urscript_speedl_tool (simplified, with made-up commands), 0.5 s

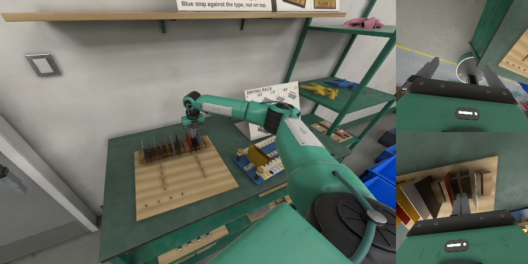R -25 531 640, 0 100 0, 94 0 33, 0. L -507 361 185, 0 100 0, 85 0 53, 110. Base. Head -32 38. Camera 624, 0 62 78, 100 0 0

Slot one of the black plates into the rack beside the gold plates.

right: speedl(in_tool([-0.006, 0.006, -0.123, 0.00, 0.00, 0.00]), a=5)
right: rq_move(255)
left: speedl(in_tool([0.000, 0.000, 0.000, 0.00, 0.00, 0.00]), a=5)
left: rq_move(0)
set_base([0.000, 0.000, 0.000])
set_head([0.00, 0.00])
